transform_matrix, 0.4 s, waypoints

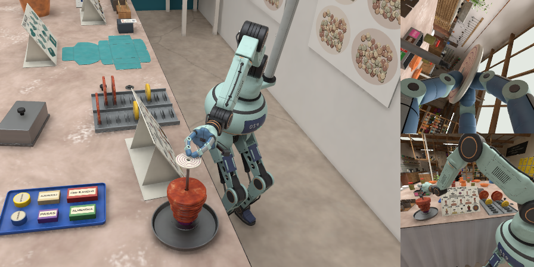R 408 -666 301, 50 -87 -1, 0 -1 100, 4, tips 0 -14 147, 8 4 145, -6 4 146. Base. Camera 1196 -1258 1060, -65 51 -56, 58 81 6
matrix: 0.866 0.000 0.501 0.408 0.501 -0.009 -0.866 -0.666 0.004 1.000 -0.008 0.301; gripper: 0.004; thumb: 0.000 -0.014 0.147; index: 0.008 0.004 0.145; middle: -0.006 0.004 0.146
base: 0.000 0.000 0.000

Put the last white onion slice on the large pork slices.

matrix: 0.866 0.012 0.500 0.407 0.500 -0.048 -0.865 -0.665 0.014 0.999 -0.048 0.291; gripper: 0.000; thumb: 0.000 -0.003 0.142; index: 0.005 -0.003 0.142; middle: -0.002 -0.004 0.143
